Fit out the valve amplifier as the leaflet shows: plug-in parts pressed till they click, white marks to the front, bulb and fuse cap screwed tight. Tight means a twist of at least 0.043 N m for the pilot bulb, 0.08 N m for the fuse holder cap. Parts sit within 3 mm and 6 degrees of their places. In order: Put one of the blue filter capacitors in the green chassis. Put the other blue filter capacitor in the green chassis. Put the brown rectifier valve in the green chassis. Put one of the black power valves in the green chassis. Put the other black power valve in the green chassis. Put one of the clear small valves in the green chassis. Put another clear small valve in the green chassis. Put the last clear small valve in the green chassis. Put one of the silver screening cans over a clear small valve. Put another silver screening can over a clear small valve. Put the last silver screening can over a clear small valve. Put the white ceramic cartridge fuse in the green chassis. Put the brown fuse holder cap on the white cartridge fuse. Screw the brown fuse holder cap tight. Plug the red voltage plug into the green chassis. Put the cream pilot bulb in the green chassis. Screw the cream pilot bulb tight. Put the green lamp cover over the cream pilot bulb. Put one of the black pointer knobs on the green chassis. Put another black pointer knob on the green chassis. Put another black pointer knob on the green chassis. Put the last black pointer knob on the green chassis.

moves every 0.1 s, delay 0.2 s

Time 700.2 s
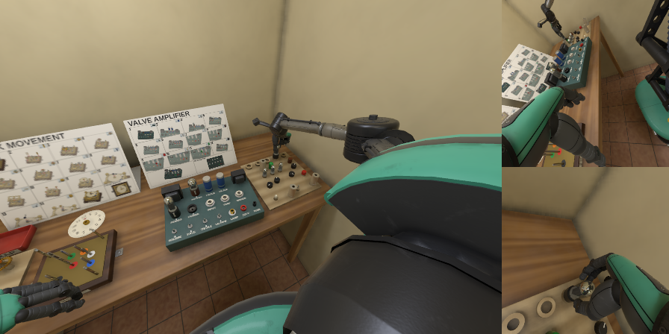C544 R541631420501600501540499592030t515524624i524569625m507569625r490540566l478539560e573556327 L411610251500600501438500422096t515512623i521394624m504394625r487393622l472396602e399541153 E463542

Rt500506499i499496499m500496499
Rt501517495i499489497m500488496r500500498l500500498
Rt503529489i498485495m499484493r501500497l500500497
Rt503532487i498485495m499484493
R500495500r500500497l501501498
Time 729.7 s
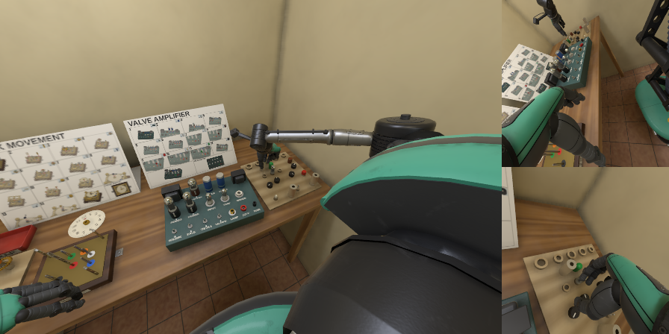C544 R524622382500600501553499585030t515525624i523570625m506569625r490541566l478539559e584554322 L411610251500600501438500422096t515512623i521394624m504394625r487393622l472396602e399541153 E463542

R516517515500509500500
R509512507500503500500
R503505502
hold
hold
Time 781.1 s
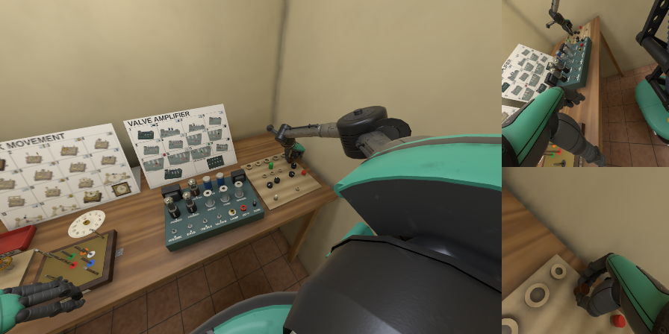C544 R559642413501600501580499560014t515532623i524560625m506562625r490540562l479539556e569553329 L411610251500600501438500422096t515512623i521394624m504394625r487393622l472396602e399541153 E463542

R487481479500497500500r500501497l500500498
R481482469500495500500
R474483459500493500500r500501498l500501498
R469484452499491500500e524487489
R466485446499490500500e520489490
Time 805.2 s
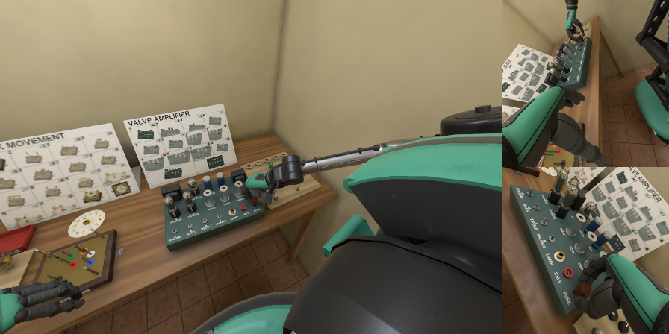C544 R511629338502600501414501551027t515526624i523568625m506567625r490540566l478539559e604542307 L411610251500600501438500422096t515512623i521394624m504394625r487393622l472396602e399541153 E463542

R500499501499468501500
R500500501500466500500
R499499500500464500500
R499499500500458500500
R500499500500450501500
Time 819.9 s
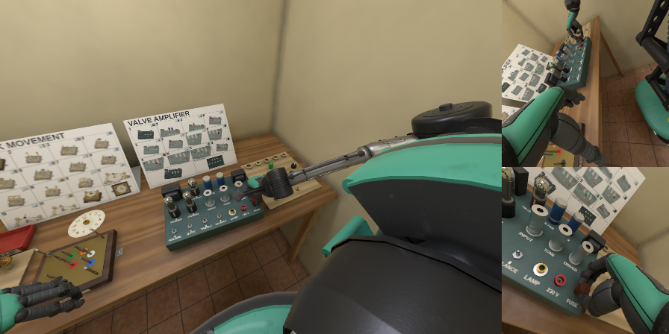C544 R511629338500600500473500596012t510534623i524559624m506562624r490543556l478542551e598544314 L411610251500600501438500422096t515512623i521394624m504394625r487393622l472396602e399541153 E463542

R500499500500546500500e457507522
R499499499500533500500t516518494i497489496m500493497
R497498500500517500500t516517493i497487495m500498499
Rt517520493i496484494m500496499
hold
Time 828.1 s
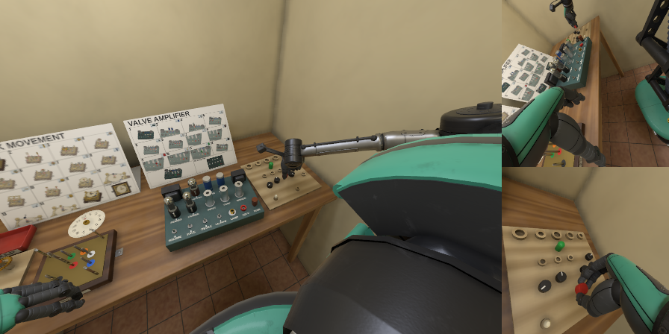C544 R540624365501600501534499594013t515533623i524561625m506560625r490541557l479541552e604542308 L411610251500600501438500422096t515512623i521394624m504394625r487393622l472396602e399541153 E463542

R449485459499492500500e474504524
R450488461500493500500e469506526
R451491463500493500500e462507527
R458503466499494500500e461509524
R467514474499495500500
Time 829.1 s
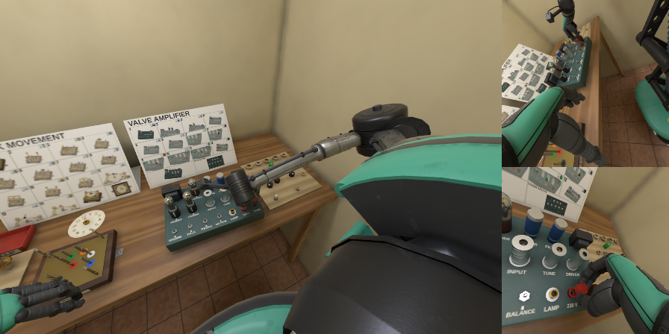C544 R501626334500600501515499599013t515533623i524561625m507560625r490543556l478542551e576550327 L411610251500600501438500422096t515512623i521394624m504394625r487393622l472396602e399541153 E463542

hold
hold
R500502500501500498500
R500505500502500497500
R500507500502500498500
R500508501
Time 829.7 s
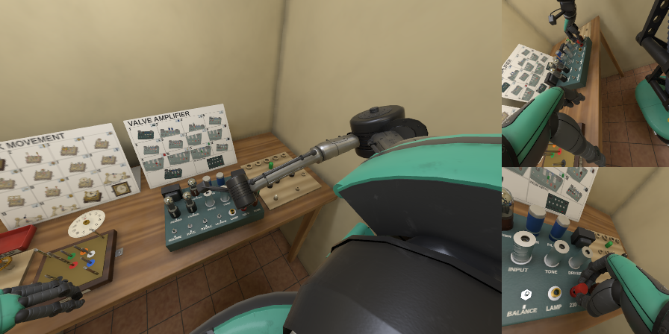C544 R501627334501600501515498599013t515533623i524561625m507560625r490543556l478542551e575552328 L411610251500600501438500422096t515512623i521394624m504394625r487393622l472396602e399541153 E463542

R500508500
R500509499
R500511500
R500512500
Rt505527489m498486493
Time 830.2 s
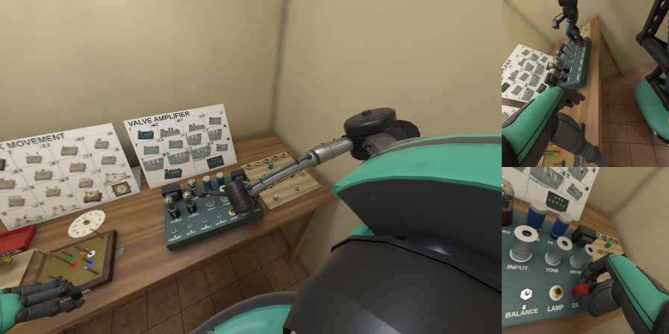C543 R500630335502600504515496599013t515533623i524561625m507560625r490543556l478542551e573553328 L411610251500600501438500422096t515512623i521394624m504394625r487393622l472396602e399541153 E463542

Rt504528488
R501508500t505529487i497485494
hold
R502507500m501486494
R502503500t506529488i498484494
R502499500
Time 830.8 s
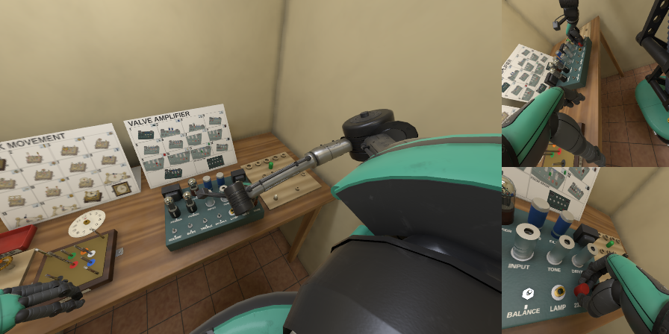C543 R500632335502600504514496599012t513533623i523560625m504560624r490543556l478542551e573554328 L411610251500600501438501422096t515512623i521394624m504394625r487393622l472396602e399541153 E463542

R501499500
R501499500
hold
Rt504528488i497485494m500487493
Rt503521492i497489496m500490495
R500500500t501507498i499496499m500496499
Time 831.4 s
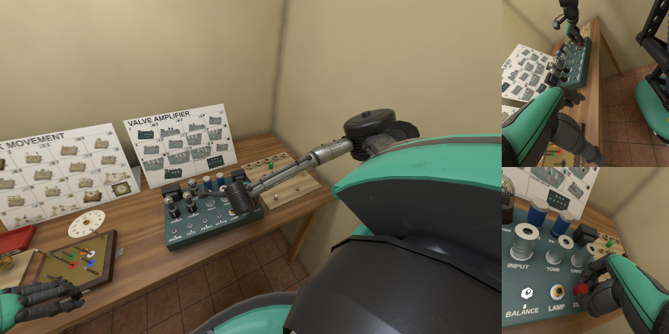C544 R501631334502600503514496599013t514533623i524560625m506560625r490543556l478542551e573554328 L411610251500600501438500422096t515512623i521394624m504394625r487393622l472396602e399541153 E463542

Rt500499500i500501500m499500500
Rt500499500m499501500
Rt500499500i500502500m500502500
R500501500t500499500i500502500m500502500
Rt500495500i500505500m500506500r500499502l500499501
Rr500497503
Rt501497501i499503500r500498506l501498505
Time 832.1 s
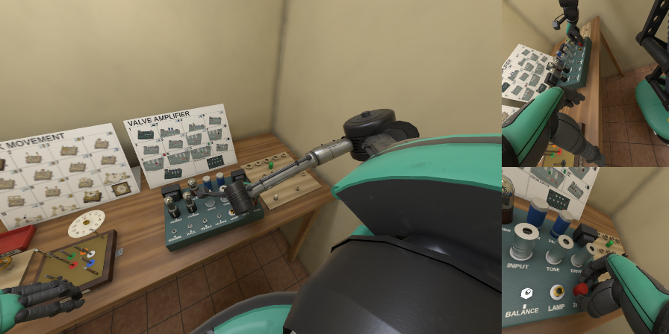C544 R501631334503600503514496599018t514530624i525563625m506563625r490543556l478542551e573554328 L411610251500600501438500422096t515512623i521394624m504394625r487393622l472396602e399541153 E463542

R501494500m501501500l501499503
R503484501r500500503l501498503
R508477505500499500500i500501500r500500502l500499504
R517474510r500500502
R529480517499498500500r500500502l500501503
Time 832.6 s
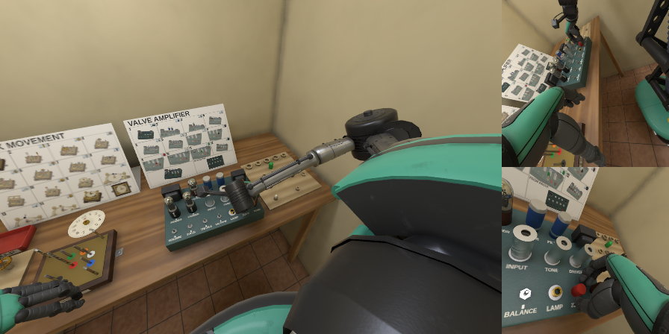C544 R501629334503600503515497599027t515525624i524568625m506568625r490540562l479539555e574553327 L411610251500600501438500422096t515512623i521394624m504394625r487393622l472396602e399541153 E463542

R540490524499497501500r500500502
R547503528499497501500
R549513529499497501500r500500501
R544520526500497501500
R535525521500497501500
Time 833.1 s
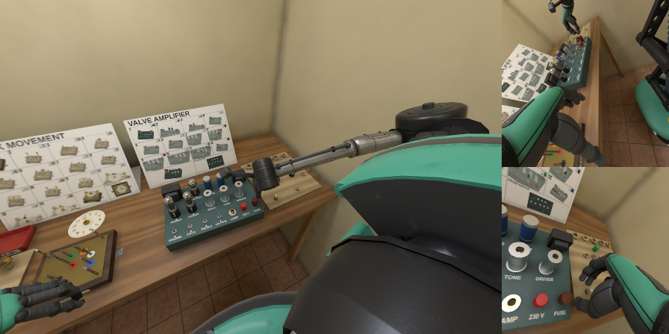C544 R517622344502600502511498599028t515525625i524568625m507568625r490540565l479539559e594545317 L411610251500600501438500422096t515512623i521394624m504394625r487393622l472396602e399541153 E463542

R524528515
R514528509500499500500
R506521504500499500500
R502510501
hold
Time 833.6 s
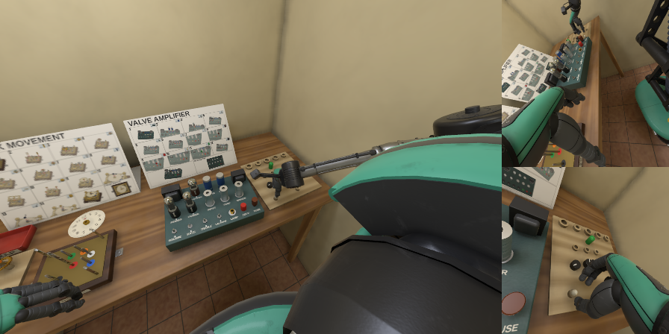C544 R534634354501600501506499600028t515525625i524568625m507568625r490540566l479540559e603543309 L411610251500600501438500422096t515512623i521394624m504394625r487393622l472396602e399541153 E463542

hold
hold
R499503500t500502500
R499508500t501508498i500497499m500497499r500500499l500500499
R500513500500501500500t500502500i500499500m500499500r500500501l500499500
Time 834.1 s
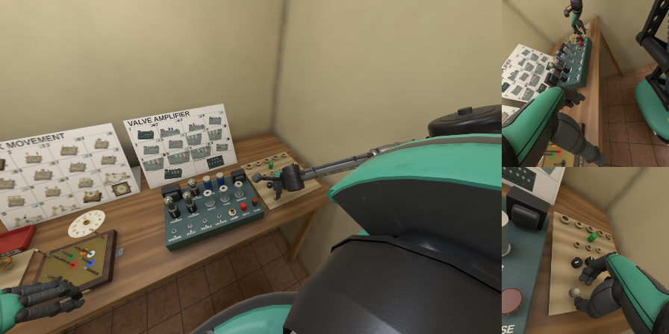C544 R534637354501600501506499600028t515525625i524568625m507568625r490540566l479540559e603544310 L411610251500600501438500422096t515512623i521394624m504394625r487393622l472396602e399541153 E463542

R500515501t500506499i499497500m500497500r500500499l500500499
R499510500t500497501i500500501m500500501r500500501l500500501
hold
hold
hold
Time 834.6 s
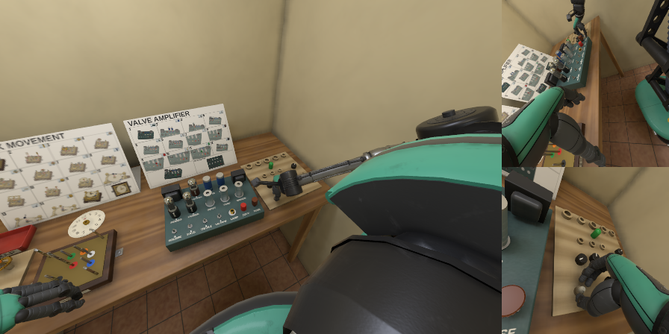C544 R534643354501600501506499600020t515531624i523566625m507565625r490540565l478539559e600546312 L411610251500600501438500422096t515512623i521394624m504394625r487393622l472396602e399541153 E463542

Rt500505500i500494500m500495500
R500500500
Rt500505500i500493500m500494500
Rt500505500i500493500m500494500
Rt500505500i500493500m500494500
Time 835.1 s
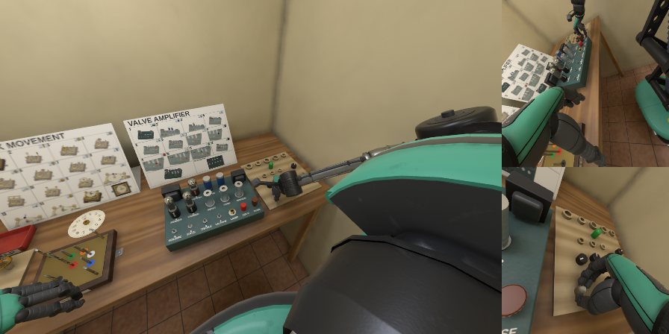C544 R534643354501600501506499600014t515532625i524562626m507561625r490540566l478539560e600546312 L411610251500600501438500422096t515512623i521394624m504394625r487393622l472396602e399541153 E463542

Rt499505500i500493500m500494500
Rt500503499i499497499m500497499
Rt501508497i499496498m499495497r500501498l501500498
Rt502514495i498494497m499493496r500500497
Rt501510497i499495498m499494497l501500497
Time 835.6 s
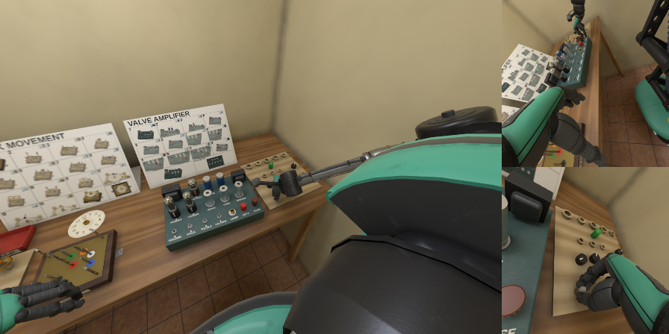C544 R534643354501600501506499600006t515535625i524555626m507558627r490540566l478539560e600546312 L411610251500600501438500422096t515512623i521394624m504394625r487393622l472396602e399541153 E463542

R500495500m500494497r500500497
R500487500t501508497r500500497l501500497
R497478498500497500500t501509497i499494498m500493497r500500497
R492472495500493500500
R483468490500486500500r499500497l500500498
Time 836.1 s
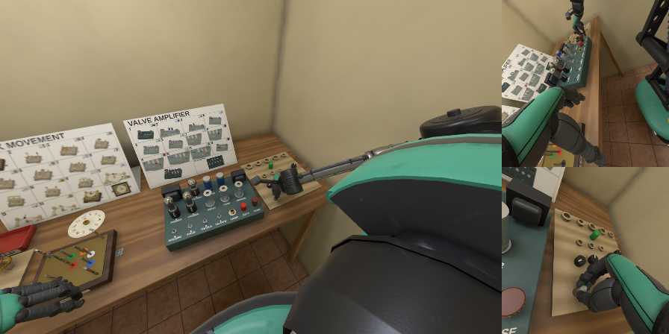C544 R534639354501600501506499600003t515537624i524554626m506557626r491540561l479539555e601545311 L411610251500600501438500422096t515512623i521394624m504394625r487393622l472396602e399541153 E463542

R473467485500477500500
R464469480500468500500
R457470477500463500500t502511497i498495498r500501498l500501498
R453471475500462500500t502513496i498494498m499493497
R451472473500461500500t502514495i498493497m499492496
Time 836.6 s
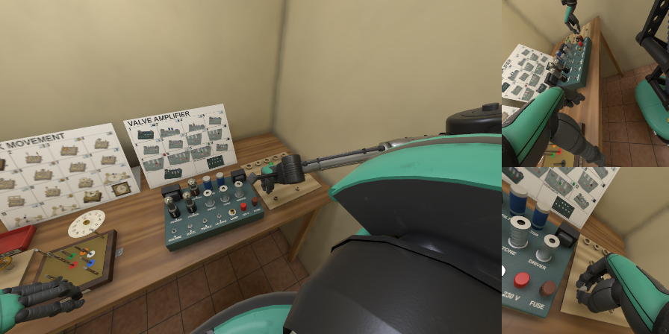C544 R521623347501600501468499595003t515537624i524553625m506556626r490540558l479540553e605541307 L411610251500600501438500422096t515512623i521394624m504394625r487393622l472396602e399541153 E463542

R452478473500461500500r500502499l500501499
R452489474499463500500
R460506479499467500500e476505524
R473523486499472501500
R487530493500481501500
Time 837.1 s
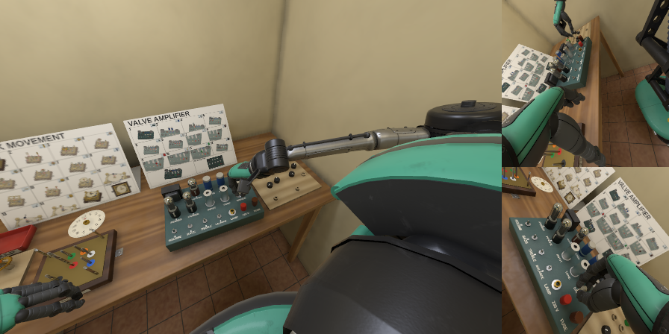C544 R496613334501600501416500554002t516538624i524553625m506556625r490542556l478541551e600543313 L411610251500600501438500422096t515512623i521394624m504394625r487393622l472396602e399541153 E463542

R496531496500490501500
R500522499
Rt501511497i498494498m500493497r499501500
R500503500499500500500t500509497i498495498m500494497l500501500
hold
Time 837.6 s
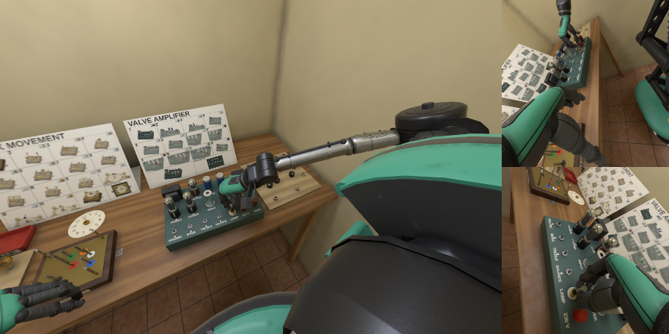C544 R491626331500600502405500532002t516538624i524553625m506556625r490542556l478541551e592546319 L411610251500600501438500422096t515512623i521394624m504394625r487393622l472396602e399541153 E463542

R500500500
Rt501510497
R501501500501500502500
R502505499501500506500
R502507498501500506500
R501508499
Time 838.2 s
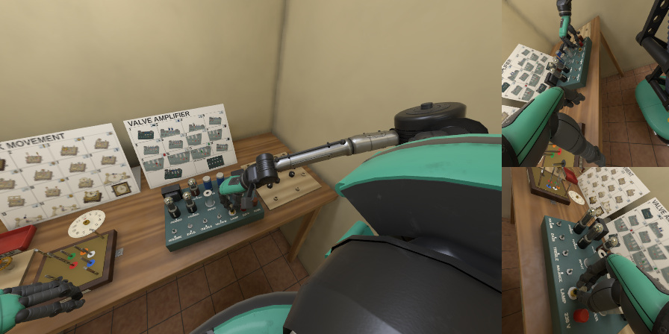C544 R491627331500600502405499531003t515537624i524553625m506556625r489543556l478542551e592546319 L411610251500600501438500422096t515512623i521394624m504394625r487393622l472396602e399541153 E463542

R500506500
R500505500
R500503500500506500500
R500502499500516500500
R500502499500529500500t501512496
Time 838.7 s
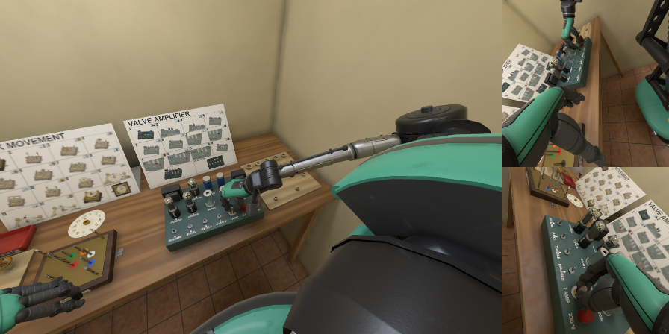C544 R491630330494600502405494531003t515537624i524553625m506556625r489543556l478542551e593547318 L411610251500600501438500422096t515512623i521394624m504394625r487393622l472396602e399541153 E463542

R499502499500541500500t501513495i498494498m500493497
R499502500500549500500t501514495i498493498e472519515
R498501500501553500500
R498501500501553500500
R498502501500553500500e447529514
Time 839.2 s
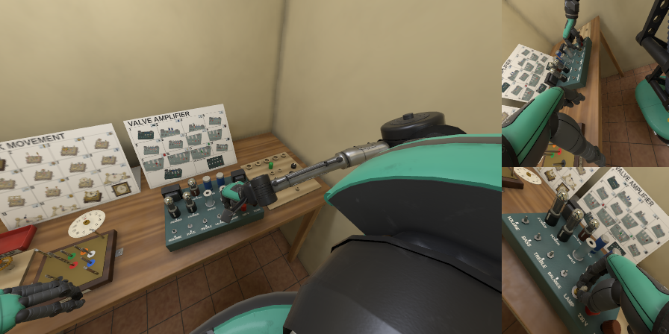C544 R491630330496600505436493577002t515538624i523553625m506556625r489543556l478542551e587552321 L411610251500600501438500422096t515512623i521394624m504394625r487393622l472396602e399541153 E463542

R499502501500548499500
R499501500500541499500
R499501500500528499500
R500501500500513499500
hold
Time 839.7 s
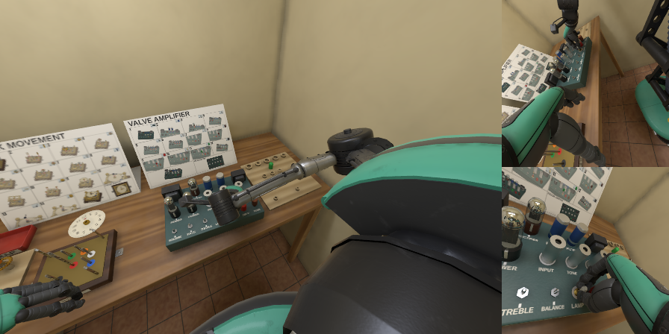C544 R490630330501600508517492598002t514537624i523553626m506556625r489543556l478542551e565565327 L411610251500600501438500422096t515512623i521394624m504394625r487393622l472396602e399541153 E463542

hold
Rt502511497i499495498m500494498
Rt501504499i500498499m500498499
Rt500499500i500501500m500501500
Rt500499500i499501500m500501500
Rt500498500i499502500m500502500
Rt500498500i500503500m500502500
Rt500494500i500508500m500505500r500499501l500499501
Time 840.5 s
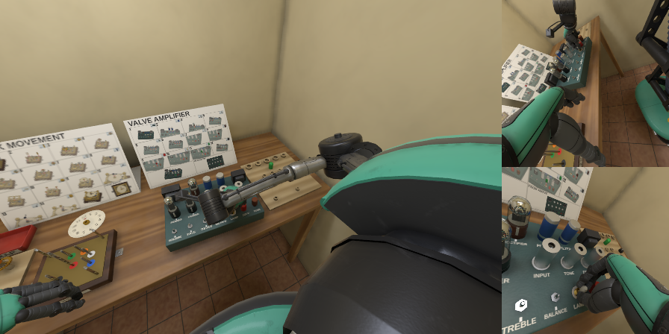C544 R490630330502600508528492596006t514535624i523554626m506558626r489543556l478542551e561567327 L411610251500600501438500422096t515512623i521394624m504394625r487393622l472396602e399541153 E463542

Rt501496500i500509500m500505500r500500503l501498504
Rt501498500i500506500m500503500r500499504l500499503
Ri500502500l501498505
R500500500500499500500m500499500r501497504l500500503
R501498501496490500500i500499500r500498504l500500503
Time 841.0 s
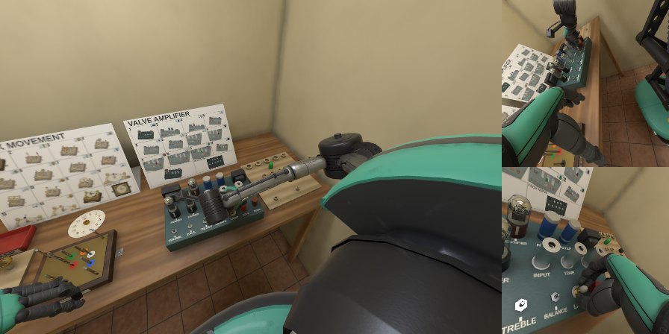C544 R490630330502600508528492596018t515531624i523564626m506564626r490542560l478541554e561567327 L411610251500600501438500422096t515512623i521394624m504394625r487393622l472396602e399541153 E463542

R501497502493477501500l500500502e526481501
R502497502494462500500r500500502
R502499501497452500500r500500502
R501499500499446500500l501500501
R500499499500445501500r500501501
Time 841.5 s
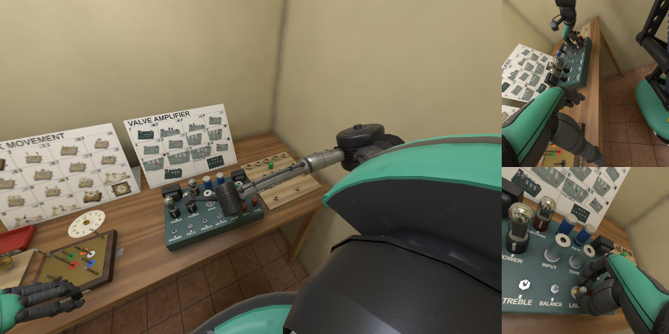C544 R491630331502600501489499599017t515531624i523563626m506563626r490540564l478540558e571561326 L411610251500600501438500422096t515512623i521394624m504394625r487393622l472396602e399541153 E463542

R500499499500447501500
R501499499499450501500l500499501
R501499500499455501500
R500499501500460501500e504486499
R500499501500464501500
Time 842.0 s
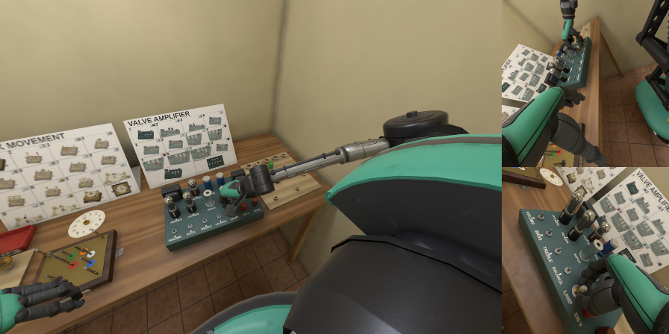C544 R491630330502600501414502551017t515531624i523563626m506563626r490540566l479539560e589550320 L411610251500600501438500422096t515512623i521394624m504394625r487393622l472396602e399541153 E463542

R499499502500466501500
R500500501499467500500
R500499501499465500500
R500500500499463500500
R499500500500458501500
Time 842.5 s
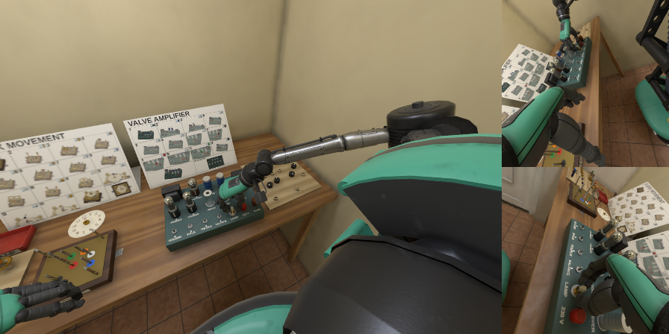C544 R491630331502600501401502490017t515531624i523563626m506563626r490540566l478539560e589546321 L411610251500600501438500422096t515512623i521394624m504394625r487393622l472396602e399541153 E463542

R499499500500451501500
R499499499499446500500e462507517
R499499499499444500500
R499500500500444499500
R500500500500444499500e451503512
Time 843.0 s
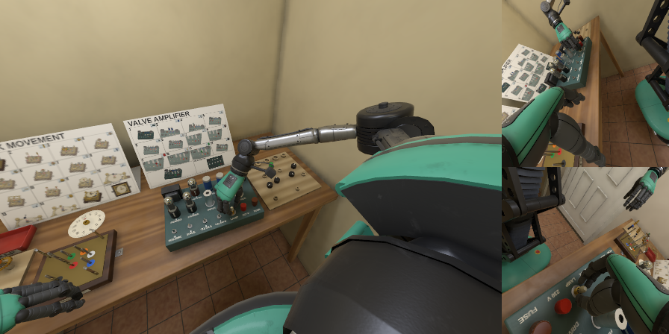C544 R491630331501600501441501419017t515531624i523563626m506563626r490540566l478539560e577549327 L411610251500600501438500422096t515512623i521394624m504394625r487393622l472396602e399541153 E463542

R500500500500445499500
R500500500501445499500
R500500500501444499500e457495504
R500500501501444499500
R500500501502445498500e468491500
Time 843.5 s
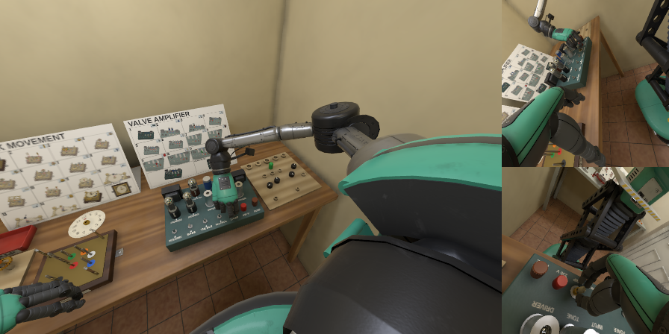C544 R491630330499600500535501406017t515531624i523563626m506563626r490540566l478539560e554552332 L411610251500600501438500422096t515512623i521394624m504394625r487393622l472396602e399541153 E463542

R500500500502445499500
R501499500501449499500
R501500500501457499500e488491500
R500500500501471499500
R500500501501487500500
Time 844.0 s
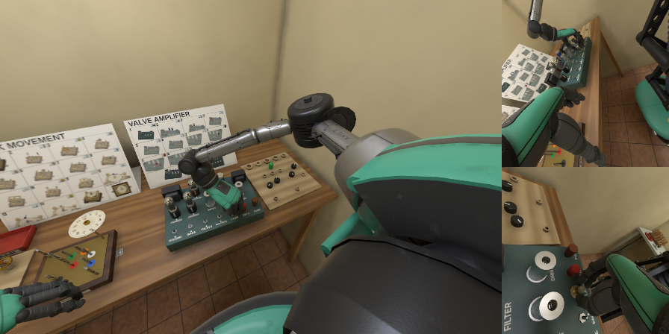C544 R490630330500600500597500474017t515531624i523563626m506563626r490540566l478539560e540548333 L411610251500600501438500422096t515512623i521394624m504394625r487393622l472396602e399541153 E463542

R500499501501496500500
hold
R500500500
Rt500505500i500495500m500494500
hold
Rt500505500i500494500m500494500
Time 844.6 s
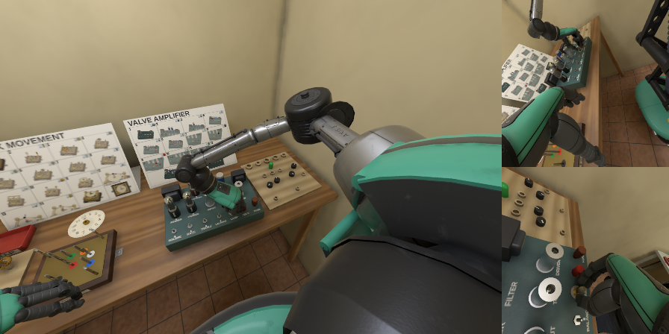C544 R490629331500600501600500493017t515531624i523563626m506563626r490540566l478539560e538545333 L411610251500600501438500422096t515512623i521394624m504394625r487393622l472396602e399541153 E463542

Rt500499500i500494500m500494500
Rt500499500i500494500m500496500
Rt500504499i500498499m500498499
Rt501511497i499497498m500497497r500500499l501501498
Rt501516495i499496497m499494496r500500497
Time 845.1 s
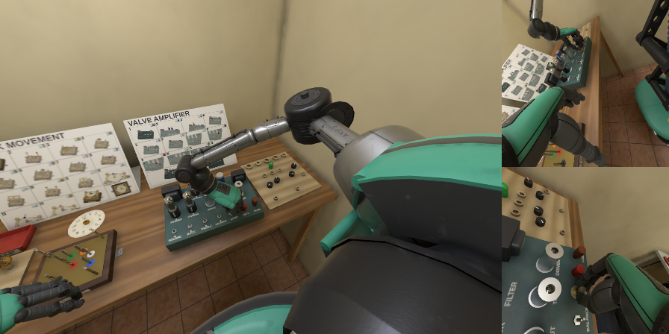C544 R490629331500600501600500493007t515533625i524555626m506555627r490540566l478539560e538545333 L411610251500600501438500422096t515512623i521394624m504394625r487393622l472396602e399541153 E463542

R500500500500506500500t502516495i499494498l501500497
R500499500500517500500i499493498m499493497r500500497l501500497
R501499500500531500500t501511497i498494498m500494498r500500497
R501500500500544500500t501512496i498493497m500494497r500500497l500500498
R501500500500552501500t501511496i498494497m500495497r500500497l500500498e518506501
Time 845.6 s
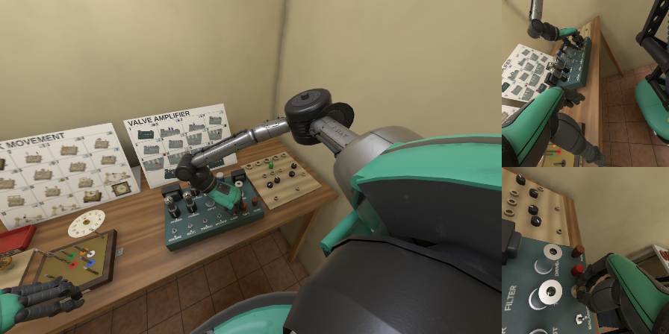C544 R490629331500600501598500482003t515537624i524555626m505554625r490540563l479539557e538546333 L411610251500600501438500422096t515512623i521394624m504394625r487393622l472396602e399541153 E463542

R501500500500555501500t501513495l500500498
R501499500500556501500t502514495i498494498r500501497l500501498
R501500500499556501500l500501498e537502499
R501500500499556501500l500501498
R501499499500556501500i499493497r500501499
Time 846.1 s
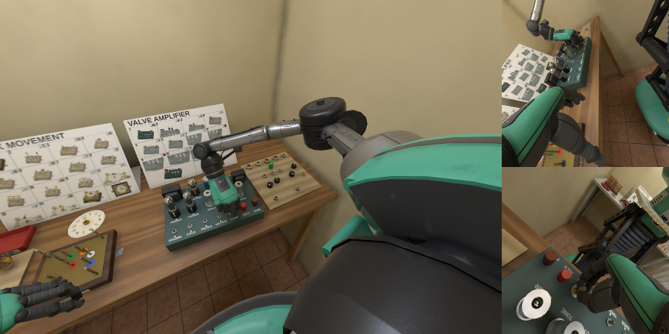C544 R491630331501600502547501412003t515537624i524555625m506554625r490540559l479540553e549550333 L411610251500600501438500422096t515512623i521394624m504394625r487393622l472396602e399541153 E463542

R501500499500556501500e550497490
R501500499500556501500
R501500499500555501500t501513496r499501499l500501499
R501500499500555501500e544490483
R501500499500552501500
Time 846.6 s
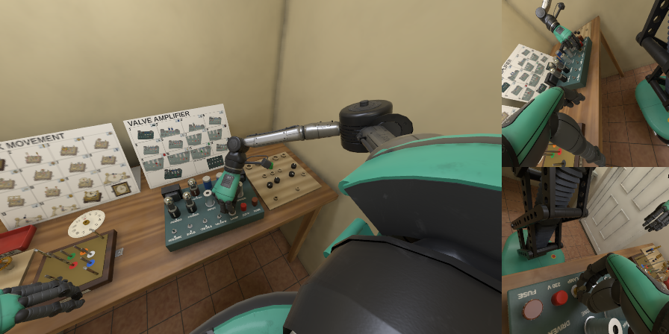C544 R491630331502600501451502413002t515537624i524555625m506554625r490542557l478541551e571549329 L411610251500600501438500422096t515512623i521394624m504394625r487393622l472396602e399541153 E463542

R501500499501545501500
R500500499501540501500
R500500499500536501500
R500500499500533501500
R500500499500532501500
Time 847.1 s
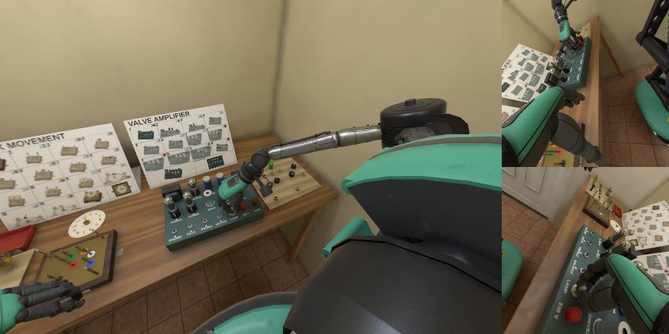C544 R491630331502600501402502482002t515538624i524555625m506555625r490542556l478542551e587545322 L411610251500600501438500422096t515512623i521394624m504394625r487393622l472396602e399541153 E463542

R500500499500533500500i497492497r500501500
R499500499500536500500
R499500500500541500500
R499500500501547501500
R499500500501552501500
